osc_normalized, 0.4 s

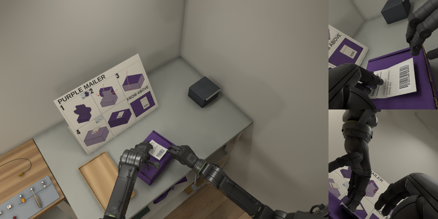R 562 -23 108, 76 32 -56, 52 22 83, 17, tips 12 26 104, 20 55 105, 5 55 104, -9 34 49, -19 35 43. L 598 65 90, -11 -9 -99, -80 60 3, 81, tips 13 11 103, 18 -88 105, 3 -92 105, -11 -90 102, -24 -88 85. Base. Camera 202 247 1101, 47 -30 -83, -50 -86 2

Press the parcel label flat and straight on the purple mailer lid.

[0.019, -0.419, 0.261, -0.045, 0.120, -0.008, -0.22, 0.005, -0.053, -0.001, 0.000, 0.053, 0.000, 0.000, 0.052, 0.001, 0.000, 0.001, 0.014, 0.005, -0.010, 0.023, -0.135, -0.081, -0.032, 0.000, 0.000, 0.000, -1.00, 0.000, 0.000, 0.000, 0.000, 0.000, 0.000, 0.008, 0.011, 0.000, 0.000, 0.000, 0.000, 0.000, 0.000, 0.000, 0.000, 0.000, 0.000]
